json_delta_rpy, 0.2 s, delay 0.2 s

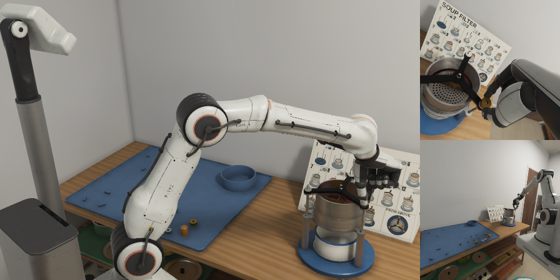R 697 -264 278, 0 0 -100, 100 1 0, 9, tips 16 44 177, 27 85 178, 9 64 99, -14 59 89, -31 58 80. Base. Camera -442 -795 1036, 63 65 -42, 71 -71 -4

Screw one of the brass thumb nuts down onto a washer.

{"arm": {"grip": 0.10, "thumb": {"thumb_x": -3.9, "thumb_y": -18.2, "thumb_z": 4.0}, "index": {"index_x": -3.1, "index_y": 17.1, "index_z": 4.7}}}
